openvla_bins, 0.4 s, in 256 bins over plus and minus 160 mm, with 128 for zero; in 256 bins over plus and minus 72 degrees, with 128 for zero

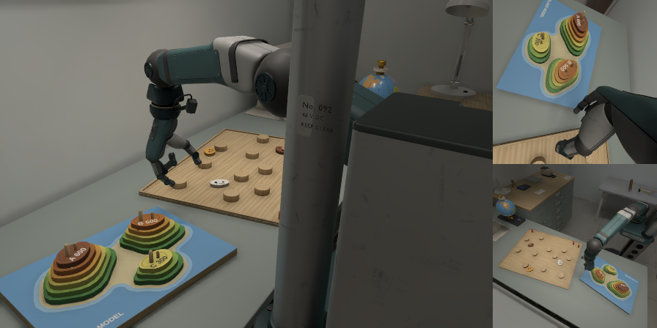R -144 16 972, 50 64 59, -77 64 -5, 40, tips 15 9 124, 15 84 125, 6 43 74. Base. Camera 541, 3 -91 -40

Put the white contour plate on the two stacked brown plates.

148 107 176 138 173 169 107 128 128 128 128 128 128 128 128 128 128 128 128
